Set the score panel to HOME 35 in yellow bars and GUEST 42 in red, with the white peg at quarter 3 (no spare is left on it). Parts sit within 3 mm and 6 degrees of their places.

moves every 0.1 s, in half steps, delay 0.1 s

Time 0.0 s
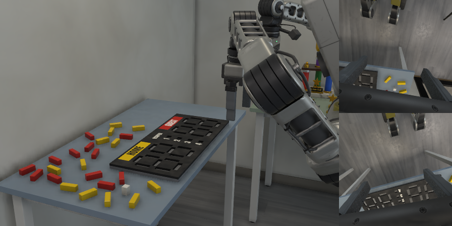C518 R583571554500600500453500412110e643534589 L550577483500600500453500412110e551541414

hold
B501500496
B504500485
B508500471
B511500457
R501500502 L499500503 B514499446
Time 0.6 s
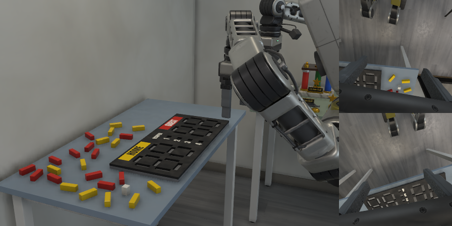C518 R584571557500600500449500414110e646534589 L548577488500600501449500414110e546541418

L501500502 B517499437
B519499431
B519499429
B519498429
B518499432
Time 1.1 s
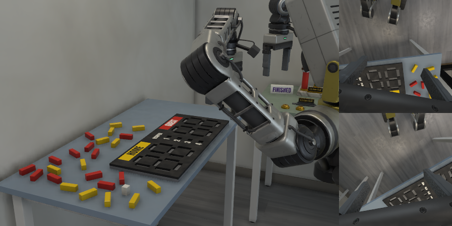C518 R595571572500600500430500429110e663534589 L543577514500600500430500429110e525541447

B516499438
B513499448
B511499460
B507500473
B503500487
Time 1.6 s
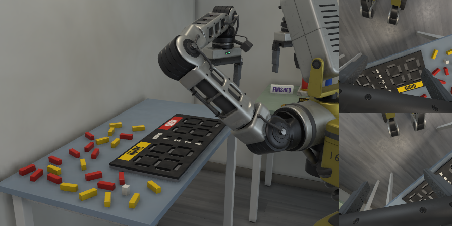C518 R609571584500600500415500447110e678534585 L545577540500600500415500447110e512541477

R499500498 B506500497
L499500498 B516500500
R497502503 B530500500
B543500500
B553500500
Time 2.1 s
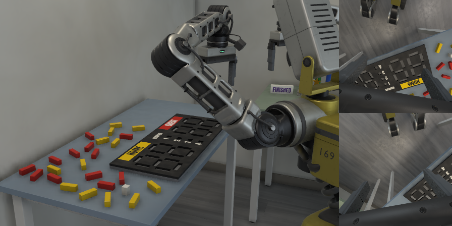C518 R605571592500600500415500448110e676534590 L541577548500600501415500448110e508541486

B558500499
B559500499
B556500499
B549500500
B539500500
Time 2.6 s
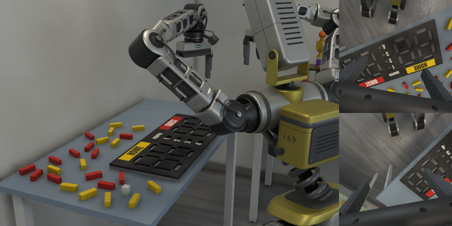C518 R589571619500600500414500448110e660534617 L525577576500600500415500448110e492541512

B526500500
B511500500
B502500504
B500500511
B502500521
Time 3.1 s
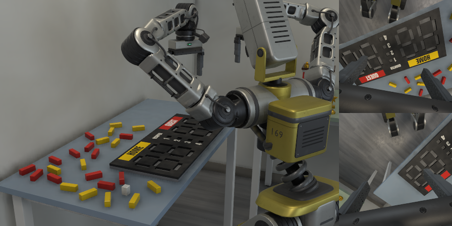C518 R583571627500600500415500448110e653534628 L519577583500600500415500447110e485541523

L498500501 B504500530
B506500539
B507501547
R498500501 B508501555
L499500498 B509500561
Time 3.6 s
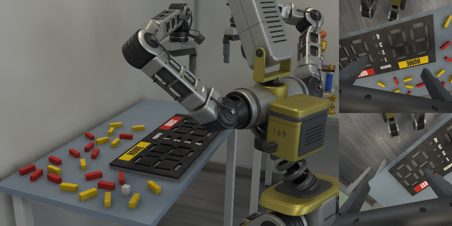C518 R570571627500600500423500436110e641534636 L513577574500600500423500436110e487541511

B509500567
R500500500 B510501571
B510501575
B511501578
R500500500 B511501579
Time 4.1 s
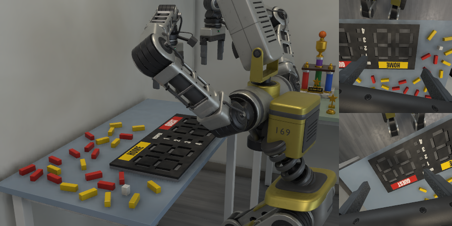C518 R547571622500600500441500419110e612534649 L504577557500600501441500419110e496541488

B511501579
B511500579
B510500577
L500500500 B510501573
B509501569
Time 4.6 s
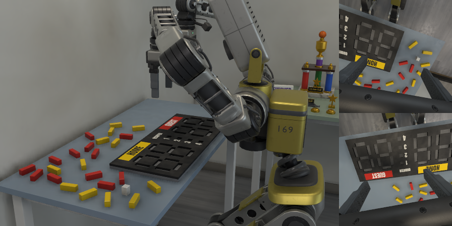C518 R519571607500600500470500404110e575534654 L501577532500600500471500404110e513541465

B509501564
B508500557
B507500550
B506500543
B505500534
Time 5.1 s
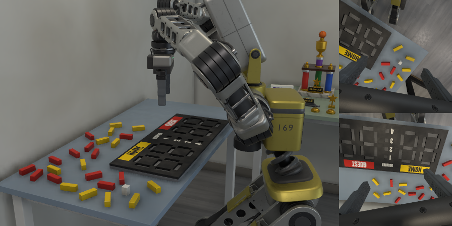C518 R505571593500600500491500400110e546534649 L502577516500600500491500400110e531541452

B503500525
R501500502 L501500502 B502500516
R503500501 L501500502
R501500502
hold
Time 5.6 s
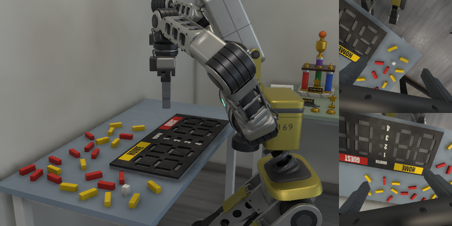C518 R500571587500600500499500400110e537534646 L504577509500600500500500400110e538541448

hold
hold
R482514508500506500500 L487512498500496500500
R461530517500514500500 L470528497500490500500
R442544523500520500500 L454542494500484500500
R431552526500524500460e476518503 L447548492500480500460
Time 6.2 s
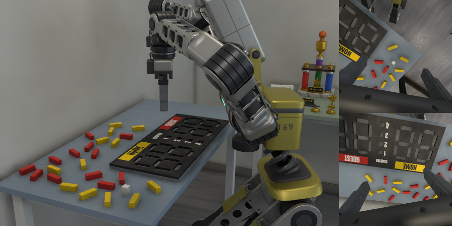C518 R496574589500600500494500400110e535536647 L501580509500600500503500400110e536542448

R423560529500526500460e471518501 L441552492500478500460
R420564532500526500460e466522498 L437556493500480500460
R416564533500526500460e463524497 L434558491500480500463
R416564533501526502463e460526492 L434558491501478502500
R416564533501526502500e459528490 L436558491501478502500
